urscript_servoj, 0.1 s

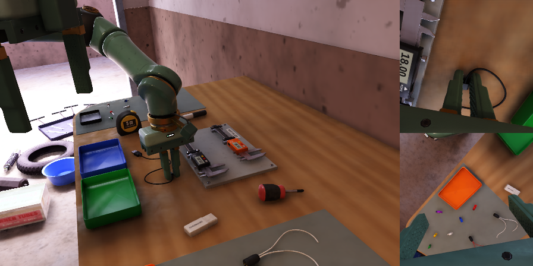R joints 123 1 -97 86 -95 103 -130, 406 63 308, 0 0 -100, 0 100 0, 110. L joints 72 70 -92 105 -129 82 -33, 406 383 12, 0 0 -100, -75 -66 0, 11. Torso joints 350. Camera 663 -252 423, -25 87 -42, 97 23 -9
servoj([2.1438, 0.0191, -1.7010, 1.5010, -1.6636, 1.8050, -2.2732]) # right
rq_move(0) # right
servoj([1.2524, 1.2206, -1.6008, 1.8365, -2.2480, 1.4230, -0.5827]) # left
rq_move(230) # left
set_torso([0.350])

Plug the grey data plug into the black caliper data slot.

servoj([2.1440, 0.0177, -1.7015, 1.4977, -1.6633, 1.8060, -2.2755]) # right
servoj([1.2502, 1.2171, -1.6022, 1.8306, -2.2476, 1.4193, -0.5876]) # left
rq_move(254) # left
